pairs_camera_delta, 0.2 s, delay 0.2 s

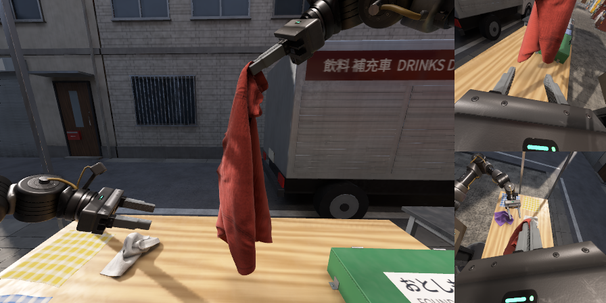R 61 -184 368, -84 48 26, -10 -60 79, 3. L -198 159 420, 89 31 34, 28 24 -93, 59. Base. Head 0 14. Camera 1381, 0 -97 -24

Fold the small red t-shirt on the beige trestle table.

R: position x=-2 y=+3 z=-2 rotation rx=+11.8 ry=-8.0 rz=-7.3 grip=+2 | L: position x=+0 y=+0 z=+0 | base forward=+0 left=+0 turn_left=+0.0
